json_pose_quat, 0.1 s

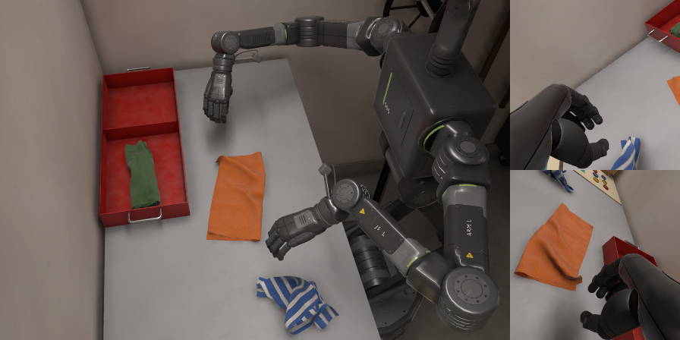R 491 -265 127, 3 9 -100, 34 93 9, 27, tips 15 25 124, 21 68 126, 4 67 125, -12 68 121, -28 70 109. L 408 253 193, 21 1 -98, -97 -9 -21, 21, tips 15 -28 124, 21 -64 125, 4 -65 125, -12 -65 122, -28 -67 109. Base. Camera 572 825 1234, -10 -61 -79, -99 16 0
{"right": {"position": [0.491, -0.265, 0.127], "rotation": [0.007, 0.175, 0.984, 0.045], "gripper": 0.027, "thumb": [0.015, 0.025, 0.124], "index": [0.021, 0.068, 0.126], "middle": [0.004, 0.067, 0.125], "ring": [-0.012, 0.068, 0.121], "little": [-0.028, 0.070, 0.109]}, "left": {"position": [0.408, 0.253, 0.193], "rotation": [0.076, -0.733, 0.672, -0.072], "gripper": 0.021, "thumb": [0.015, -0.028, 0.124], "index": [0.021, -0.064, 0.125], "middle": [0.004, -0.065, 0.125], "ring": [-0.012, -0.065, 0.122], "little": [-0.028, -0.067, 0.109]}, "base": [0.000, 0.000, 0.000]}

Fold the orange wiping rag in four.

{"right": {"middle": [0.004, 0.068, 0.125], "ring": [-0.012, 0.069, 0.122], "little": [-0.028, 0.070, 0.110]}, "left": {"position": [0.416, 0.244, 0.188], "rotation": [0.074, -0.698, 0.708, -0.070], "gripper": 0.033, "thumb": [0.015, -0.022, 0.124], "index": [0.021, -0.071, 0.125], "middle": [0.004, -0.072, 0.125], "ring": [-0.012, -0.072, 0.122], "little": [-0.028, -0.074, 0.109]}}
